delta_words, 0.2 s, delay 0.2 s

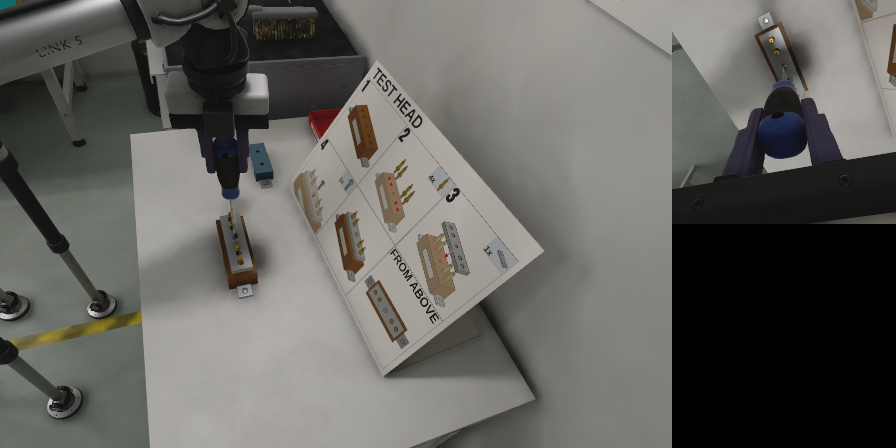R -97 393 416, 1 100 0, 99 -1 15, 31. Camera 617, 10 77 63, 99 -13 0

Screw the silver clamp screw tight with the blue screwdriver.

R left 1 near 1 tipnear 1 ccw 55 tipleft 1 close 9
